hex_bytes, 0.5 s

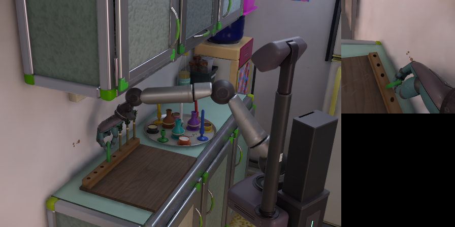R -235 856 1555, 0 100 0, -98 0 -21, 6, tips 14 35 124, 24 56 126, 6 57 125, -10 42 57, -22 41 52. Base. Camera 976, 1 41 91, 100 -3 0

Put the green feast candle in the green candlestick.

7B57295418007FF7E3FFF8098117FE7FC7F47F78008008008058167FB800800800800800800
